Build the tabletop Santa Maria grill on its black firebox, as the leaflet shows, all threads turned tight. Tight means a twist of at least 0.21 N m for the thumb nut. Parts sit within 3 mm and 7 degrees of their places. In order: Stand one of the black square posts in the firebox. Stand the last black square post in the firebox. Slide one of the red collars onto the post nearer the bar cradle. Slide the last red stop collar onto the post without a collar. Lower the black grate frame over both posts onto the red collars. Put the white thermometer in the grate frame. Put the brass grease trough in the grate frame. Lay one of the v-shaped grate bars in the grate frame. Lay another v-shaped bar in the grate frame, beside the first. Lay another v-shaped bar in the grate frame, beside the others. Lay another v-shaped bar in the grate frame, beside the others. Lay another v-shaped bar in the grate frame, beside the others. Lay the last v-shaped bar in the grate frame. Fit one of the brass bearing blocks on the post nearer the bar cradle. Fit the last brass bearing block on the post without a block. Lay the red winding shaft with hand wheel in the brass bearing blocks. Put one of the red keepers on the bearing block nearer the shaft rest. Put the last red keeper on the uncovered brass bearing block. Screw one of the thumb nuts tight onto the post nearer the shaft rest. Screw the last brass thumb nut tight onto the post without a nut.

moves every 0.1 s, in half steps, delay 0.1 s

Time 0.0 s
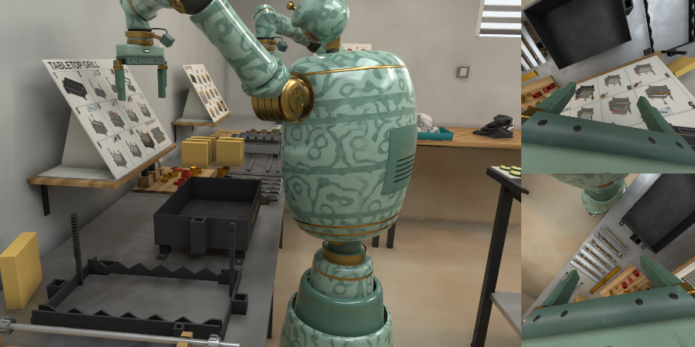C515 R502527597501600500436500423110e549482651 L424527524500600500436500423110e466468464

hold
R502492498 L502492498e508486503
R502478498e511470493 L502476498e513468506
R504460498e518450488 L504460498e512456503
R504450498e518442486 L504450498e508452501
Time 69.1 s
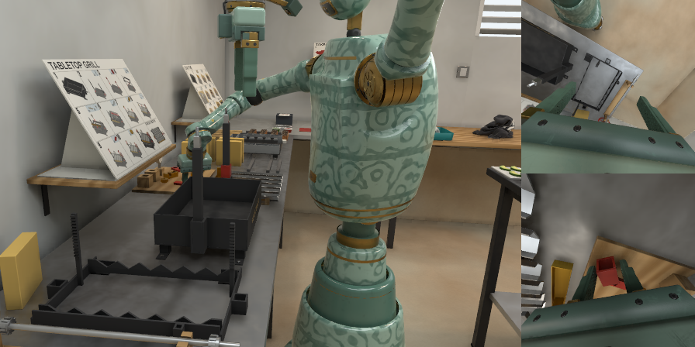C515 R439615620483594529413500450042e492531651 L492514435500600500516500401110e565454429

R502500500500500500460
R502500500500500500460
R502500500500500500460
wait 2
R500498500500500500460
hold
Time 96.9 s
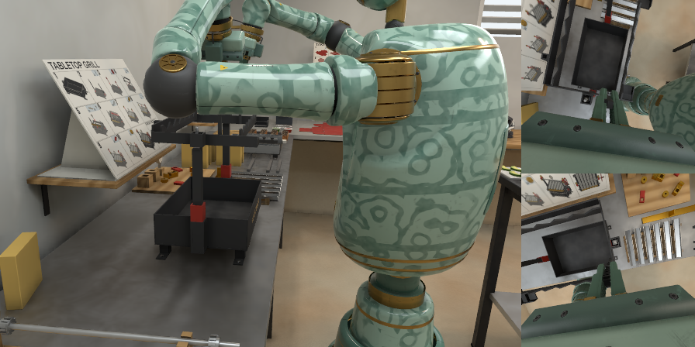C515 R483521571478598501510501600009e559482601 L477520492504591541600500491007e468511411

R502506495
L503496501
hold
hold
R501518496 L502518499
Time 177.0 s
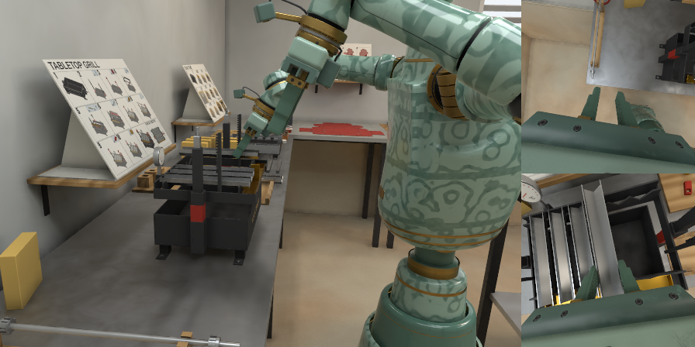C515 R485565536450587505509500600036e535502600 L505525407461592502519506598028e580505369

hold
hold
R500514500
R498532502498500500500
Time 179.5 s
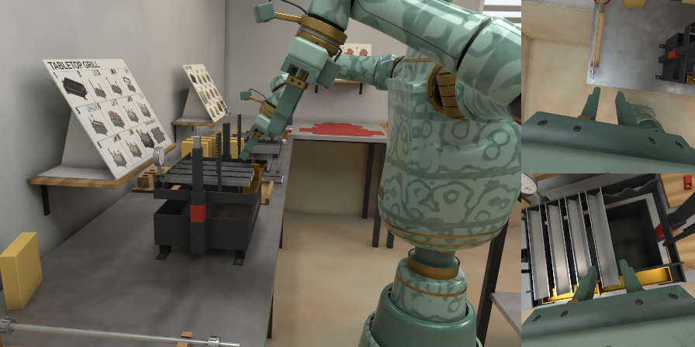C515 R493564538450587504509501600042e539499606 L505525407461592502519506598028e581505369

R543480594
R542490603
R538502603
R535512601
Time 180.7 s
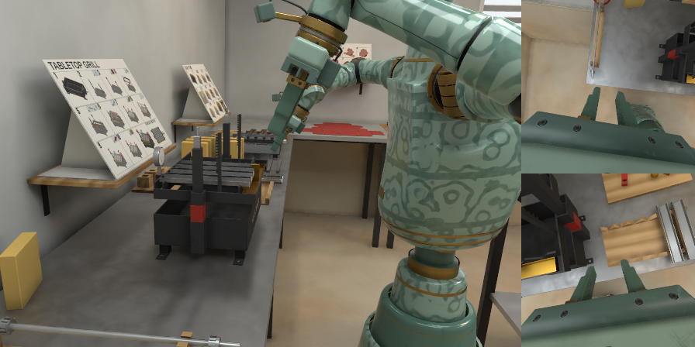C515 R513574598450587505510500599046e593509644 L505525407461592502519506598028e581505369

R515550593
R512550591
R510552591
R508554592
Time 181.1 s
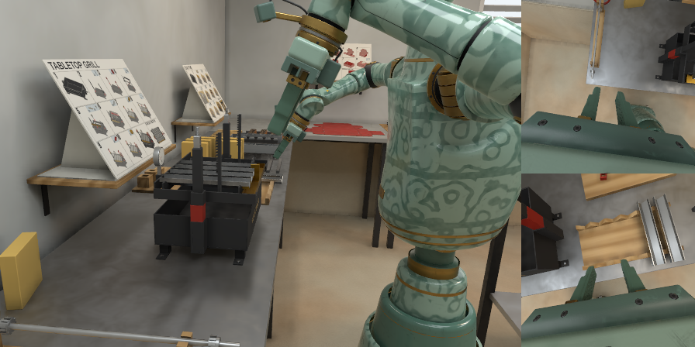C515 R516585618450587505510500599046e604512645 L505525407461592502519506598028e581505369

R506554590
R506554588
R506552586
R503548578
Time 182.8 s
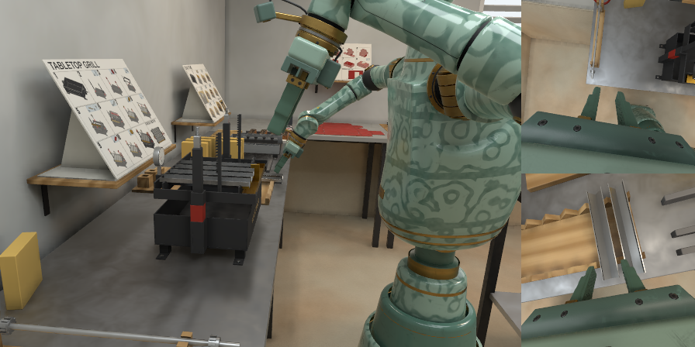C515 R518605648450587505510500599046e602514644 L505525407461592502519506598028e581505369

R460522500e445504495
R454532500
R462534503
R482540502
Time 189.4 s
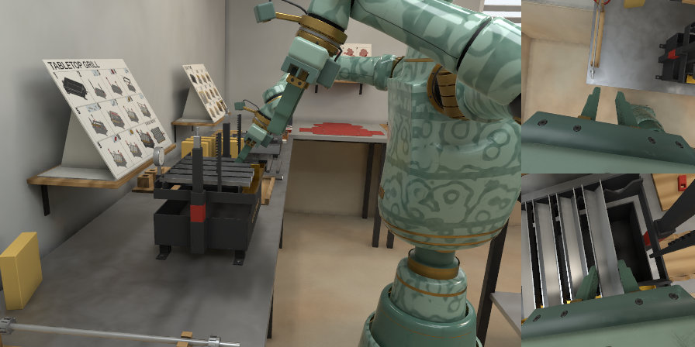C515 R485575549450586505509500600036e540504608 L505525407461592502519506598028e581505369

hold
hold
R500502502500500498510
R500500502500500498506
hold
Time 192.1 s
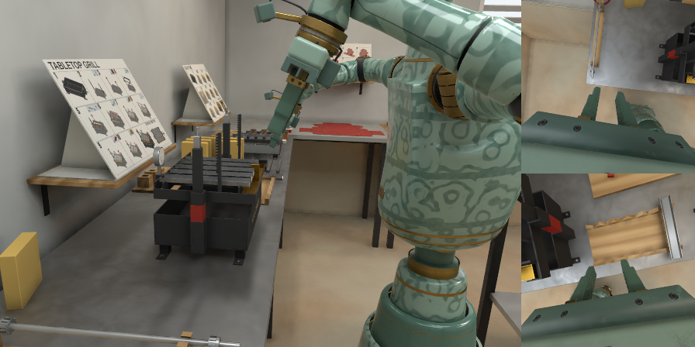C515 R512575611462593503510500599046e595508644 L505525407461592502519506598028e581505369

R512550591500502496500
R510552591499502494500
R508552592
R506554592502500496500
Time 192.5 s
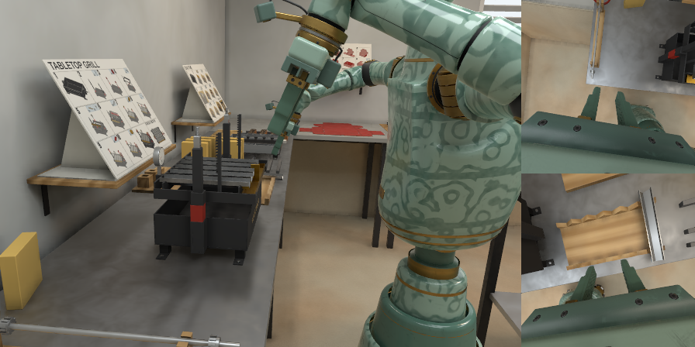C515 R515586631466594503511500599046e599510644 L505525407461592502519506598028e581505369

R506554590500500496500
R506554588500500496500
R506554584
R503550576
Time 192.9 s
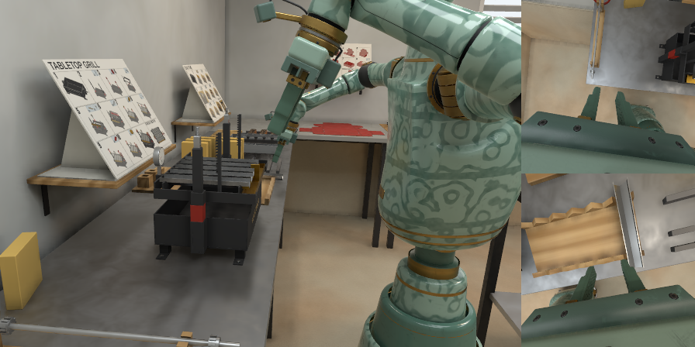C515 R516597649469595503510501599046e596512644 L505525407461592502519506598028e581505369

R501538560
R502526540
R500512520
hold
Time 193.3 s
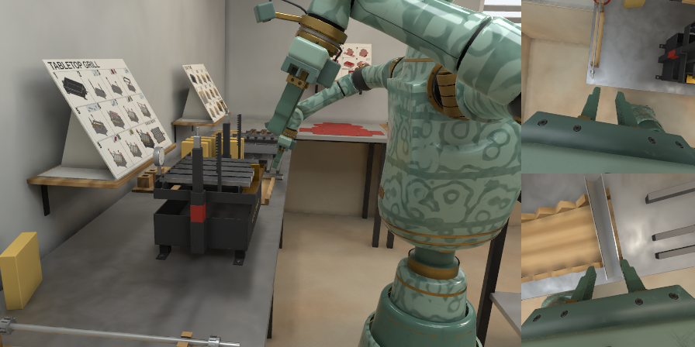C515 R516605661469595503511500599046e592514643 L505525407461592502519506598028e581505369

hold
hold
hold
hold
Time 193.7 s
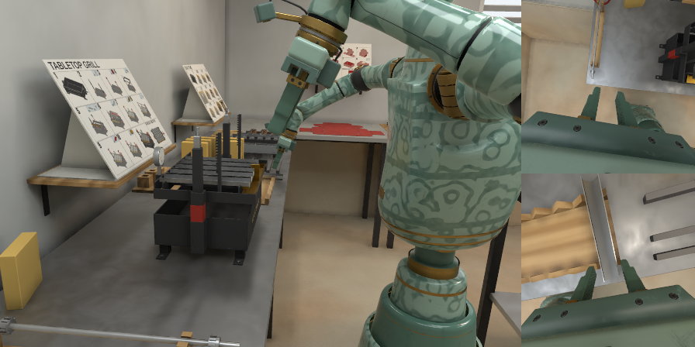C515 R516605661469595503511500599046e592514643 L505525407461592502519506598028e581505369

R502500498
hold
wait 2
R486512499500500498500e473498494
R474526500
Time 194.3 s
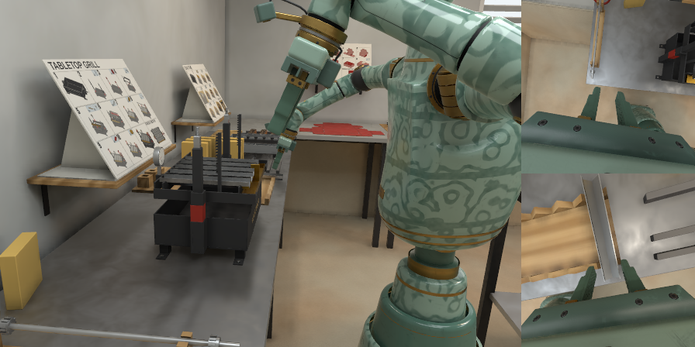C515 R516605661469595503511500599046e590514643 L505525407461592502519506598028e580505369

R470536503500502498500
R480542502
R490538501
R498532500
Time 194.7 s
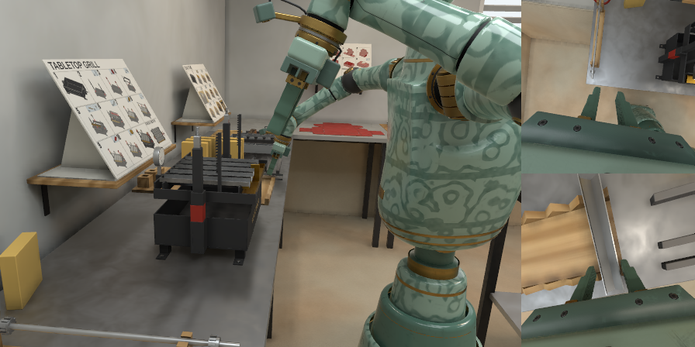C515 R511614661471596503511501599046e581518640 L505525407461592502519506598028e580505369

R500518500
hold
hold
R502498500502500500460
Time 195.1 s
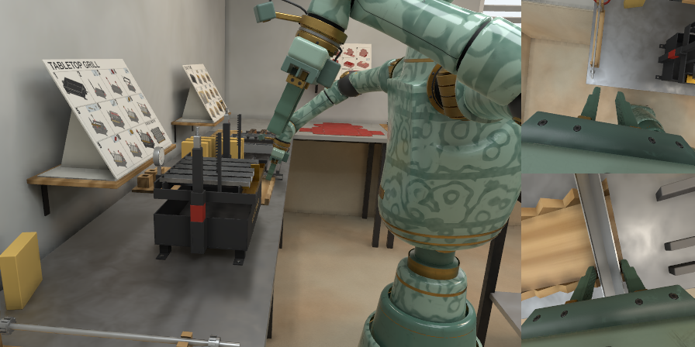C515 R511617661471596503512500599046e580520640 L505525407461592502519506598028e580505369

R502498500502500500460
R502498500500500500460
R500498500500500500490
R500500500500500500490
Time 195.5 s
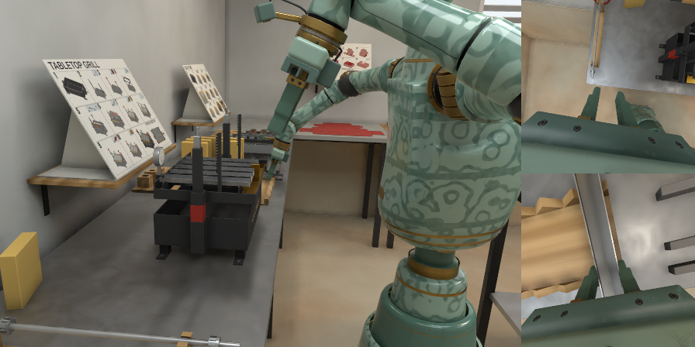C515 R511617661471596503511500599036e580519640 L505525407461592502519506598028e580505369

R500500500500500500490
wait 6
R500498502
hold
hold
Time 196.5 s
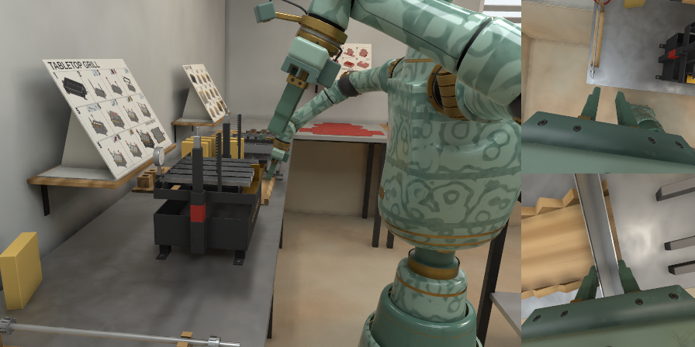C515 R511617661471596504511500599036e580519640 L505525407461592502519506598028e580505369

hold
R502474502
R502448498
R496424482
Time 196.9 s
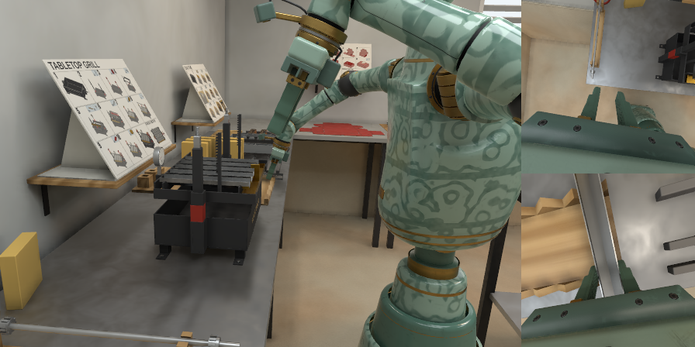C515 R511614662471596504512500599036e582517641 L505525407461592502519506598028e580505369

R495412462
R491406449
R491406443
R488404439
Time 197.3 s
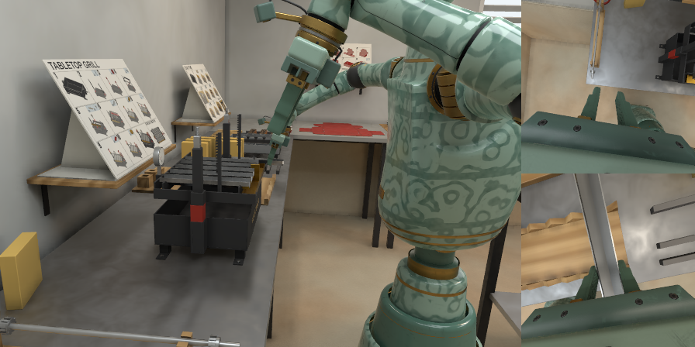C515 R510596653471596504511499599036e590510643 L505525407461592502519506598028e580505369

R488404437
R488406433498498500500
R488408433
R487410429
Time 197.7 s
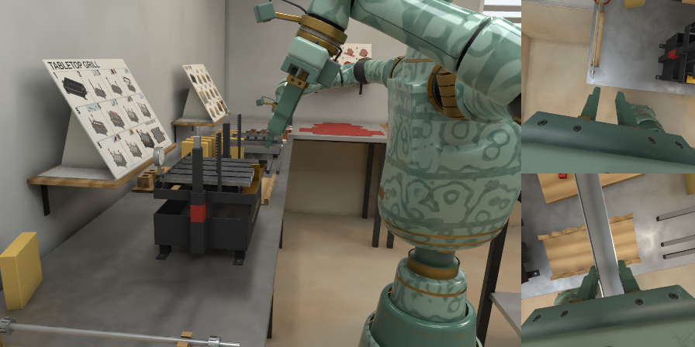C515 R507576640471596503511500599036e593507644 L505525407461592502519506598028e580505369

R487410427e486474497
R487414423e477470494
R485416419e471464491 Le502498500
R484422417e463466487
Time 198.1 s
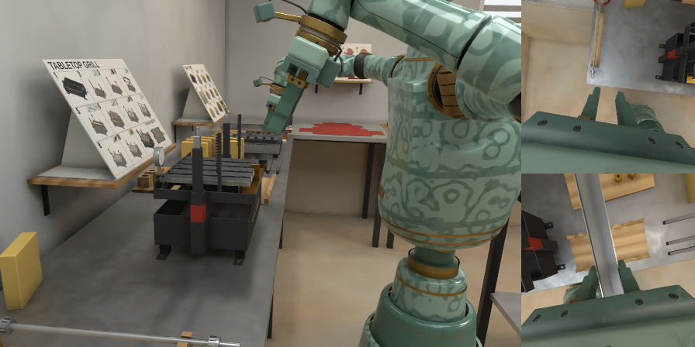C515 R504558625470595503511500599036e589501642 L505525407461592502519506598028e581505369

R484426415500498502500e460460484
R484430409
R485432407
R485438407
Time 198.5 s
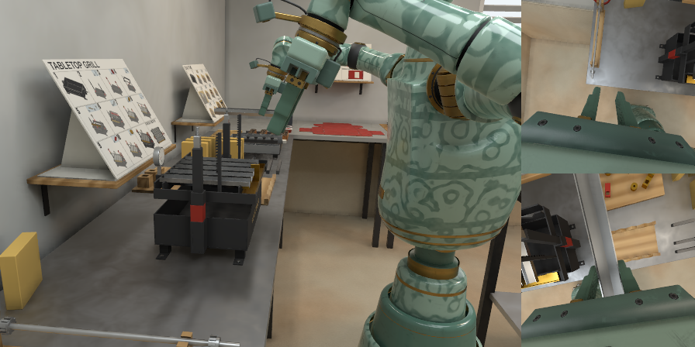C515 R501543607470595504510499599036e579492638 L505525407461592502519506598028e581505369

R483442403
R483452399
R480462395498498502500
R480476393
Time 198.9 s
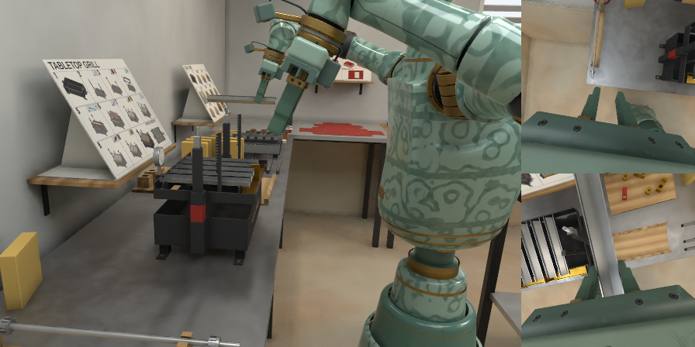C515 R497532587470595504510499599036e566483629 L505525407461592502519506598028e580505369

R478494396
R477528406e439492445
R477558422
R481584449
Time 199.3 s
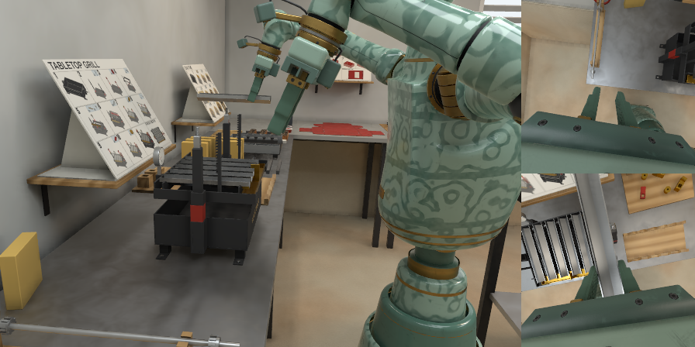C515 R492535566470595503510499600036e553482618 L505525407461592502519506598028e580506369

R484600473
R489604493
R490600503
R495578507
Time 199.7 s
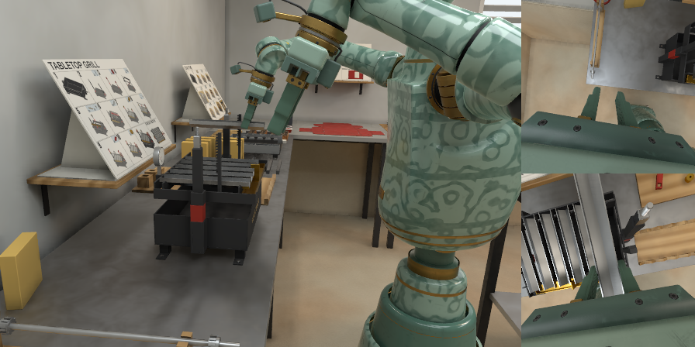C515 R489555560470595503510500600036e547492616 L505525407461592502519506598028e580506369

R497554508
R499528508
hold
hold
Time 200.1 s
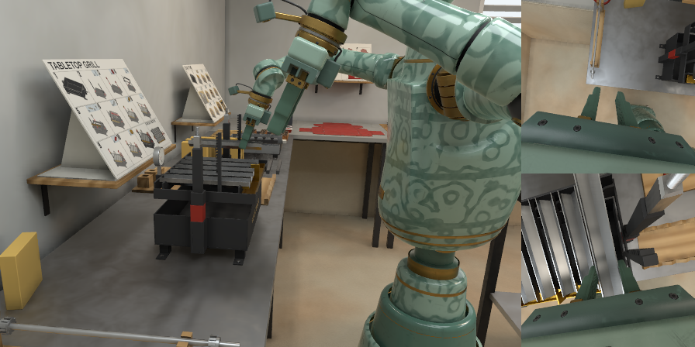C515 R488565561469595503510500600036e546496616 L505525407461592502519506598028e580506369

R502498500
hold
hold
R500516500
R500534498
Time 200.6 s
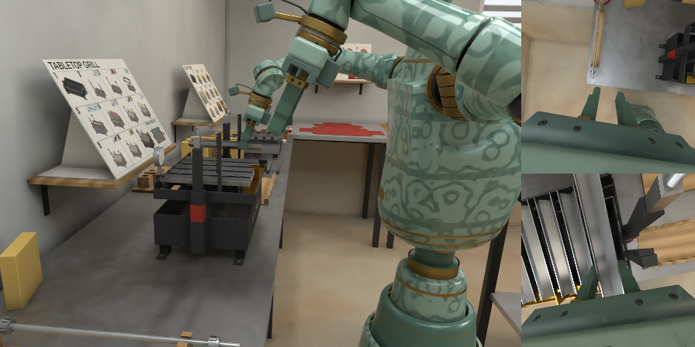C515 R488566561469595503509500600036e546497616 L505525407461592502519506598028e580506369

R498538498
R496532498500500500500
R496526500
R498524502
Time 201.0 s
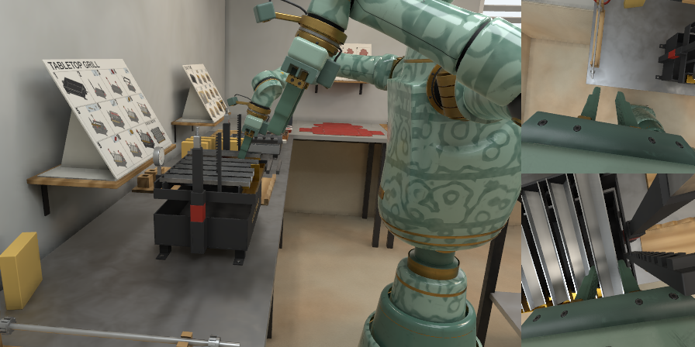C515 R487574561470595503509500600036e545501615 L505525407461592502519506598028e580506369

hold
R500504500
hold
hold
hold
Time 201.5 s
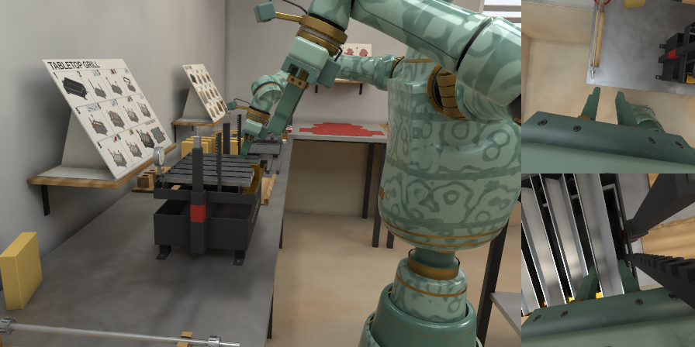C515 R487575561470595503509500600036e544502615 L505525407461592502519506598028e580506369

R500500500500500498510
R500500500500500498506
hold
hold
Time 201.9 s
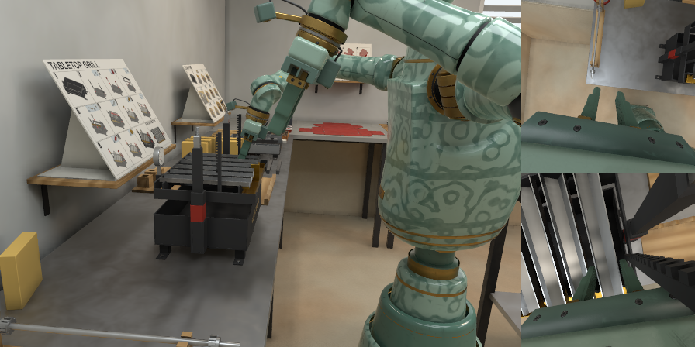C515 R487576561471596503509500600042e544502615 L505525407461592502519506598028e580506369

hold
hold
R504474500
R514452501
R542440502e524458520
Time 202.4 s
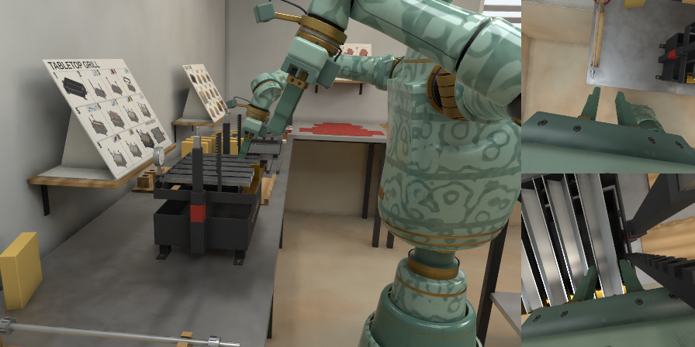C515 R488571561470595503509500600042e545500616 L505525407461592502519506598028e580506369

R567446512500498500500
R564454544500490500500
R545468578502484498496
R525494598502482498500
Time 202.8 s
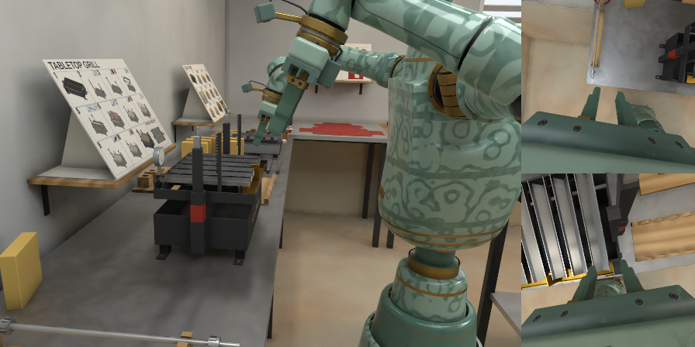C515 R500561569470595501503500600038e557494626 L505525407461592502519506598028e581505369

R511522599500482498500
R503544596500482498500
R496558591502482498500
R496564587502482498500
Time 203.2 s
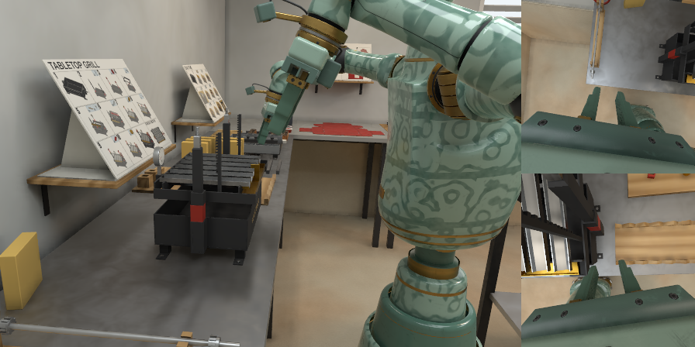C515 R501569589471596497489500599038e570500636 L505525407461592502519506598028e581505369

R496564587502482498500
R500558584500484500500
R501548578500486500500
R502536562502488500500
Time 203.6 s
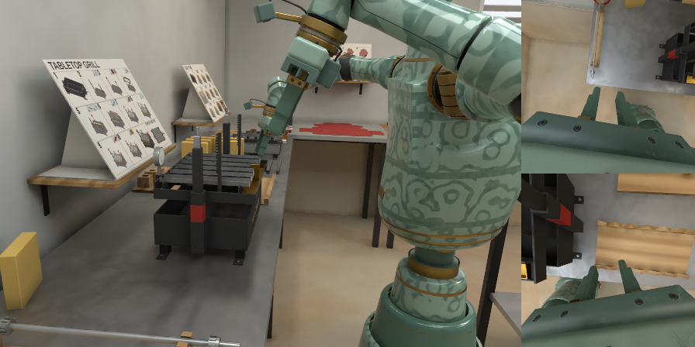C515 R500581607473596494477500597038e577506639 L505525407461592502519506598028e581505369

R502524544502492502500e512502505
R502512522500496502500
hold
hold
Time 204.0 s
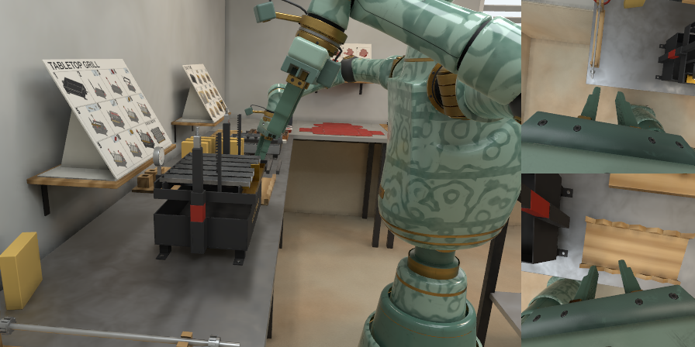C515 R501585612473596493473500596038e579507640 L505525407461592502519506598028e581505369

hold
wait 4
R500498500 B501500501
B503498502
B507496505
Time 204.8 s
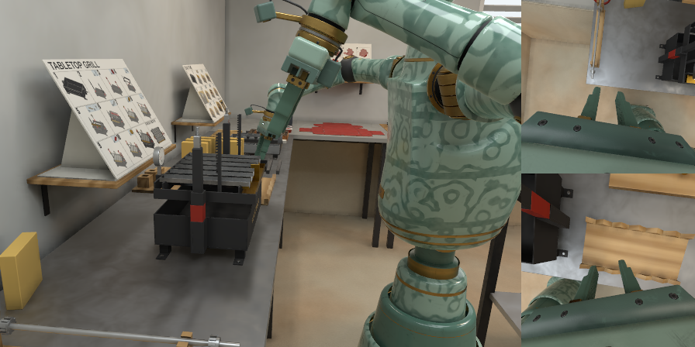C515 R500584612472596493473500596038e578507640 L505525407461592502519506598028e580505369

B511493508
B515491511
B519489513
B522487516
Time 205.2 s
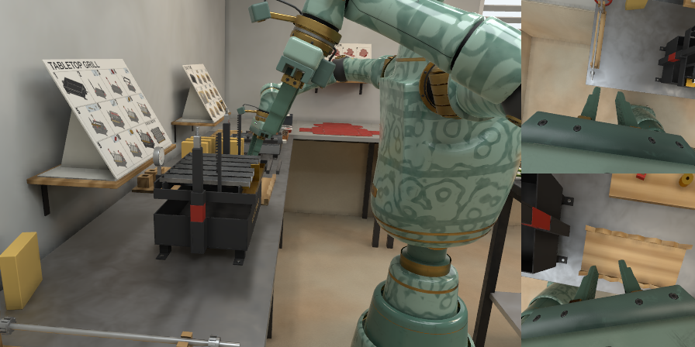C515 R491585613473596492470500596038e568507643 L502525408461592500516506599028e579505372

B524485518
R500500500 B527483520
B529482521
B530482522
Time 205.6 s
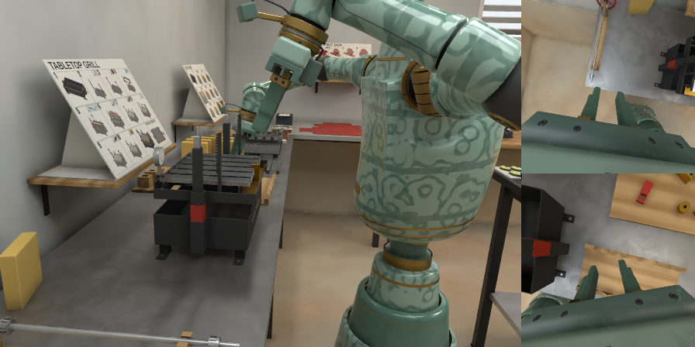C515 R475585613473596490465500594038e550507648 L497525409461592498510506599028e576505378

B531482522
B531481523
B531481523
B531482522
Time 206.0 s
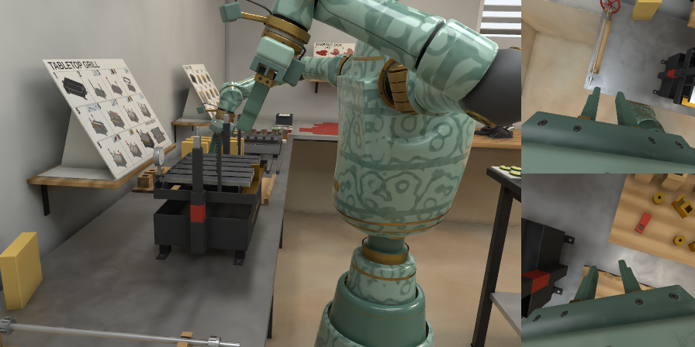C515 R455585613474596489459500591038e528507652 L492525410461592496504506600028e572505385

B530482521
B528483520
B526485519
B524486517
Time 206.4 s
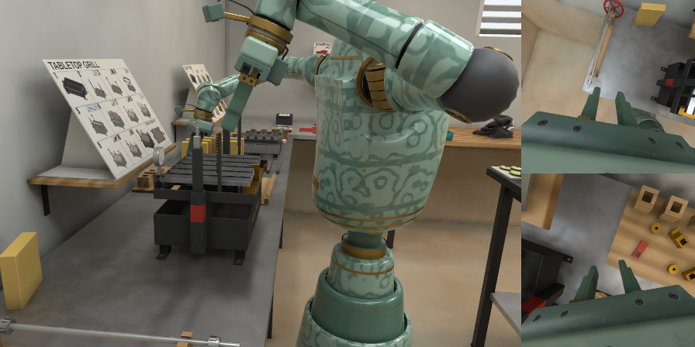C515 R437585611475596487453500588038e508507655 L486525411462592493498506600028e568505390

B520488515
B517490512
B513491510
B509494507
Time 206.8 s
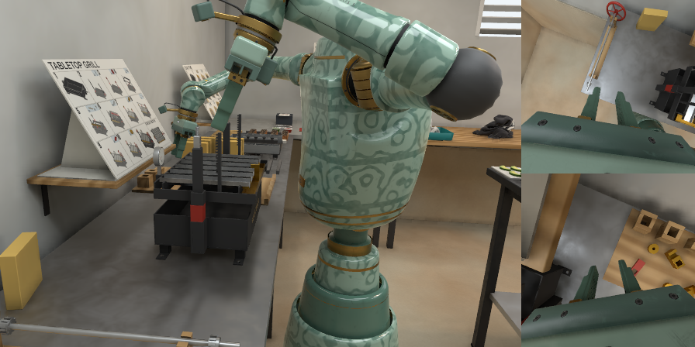C515 R427585609475596486450500587038e495507656 L483525411462592492494506600028e565505394

B505497504
hold
hold
hold
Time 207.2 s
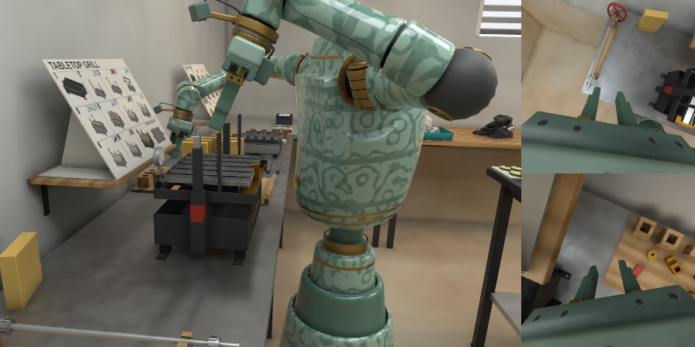C515 R425585609475596486449500586038e493507656 L482525411462592492493506600028e565505394

hold
hold
hold
R496480513500496500500
